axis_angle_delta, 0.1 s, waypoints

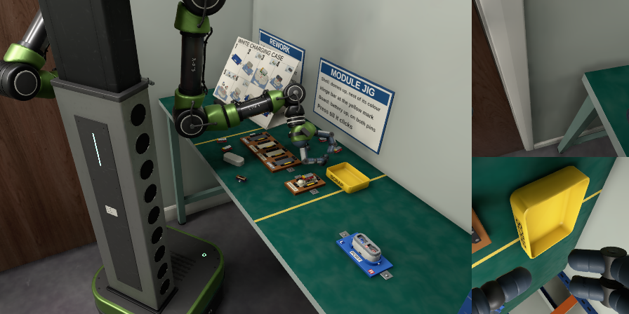R 224 -592 884, 3 -81 -58, 74 -38 56, 27, tips 0 -23 129, 12 21 131, -12 21 131. L 304 268 948, 67 47 -57, 58 -82 0, 126, tips 0 75 145, 12 -74 147, -12 -74 147. Base. Camera -815 -770 1551, 75 37 -55, 45 -89 1

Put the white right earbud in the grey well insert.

right position: 4.3 4.7 -0.3; rotation: 0.34 -0.72 0.60 4.7; gripper: 2.7; thumb: 0.0 0.0 0.0; index: 0.0 0.0 0.0; middle: 0.0 0.0 0.0
left position: 0.0 -0.1 0.0; rotation: 0.58 0.51 -0.64 0.3
base: 0.0 0.0 0.0
